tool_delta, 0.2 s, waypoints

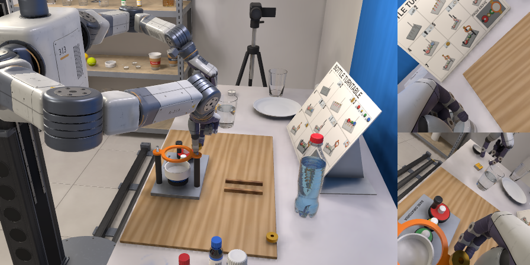R -5 532 943, -5 100 1, 14 0 99, 21, tips 15 29 124, 24 65 125, 6 64 124, -10 43 56, -22 42 51. L 24 537 1322, 0 100 0, -96 0 28, 14, tips 15 -26 124, 15 -68 126, 6 -43 74, -9 -40 66, -21 -39 59. Camera 689, 0 46 89, 100 0 0

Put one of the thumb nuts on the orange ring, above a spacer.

R500500506500500500485t501511497i499494498m500496498r500500500l500500500 L500500500500500500501t500499500i500500500m500500499r500500500l500500500
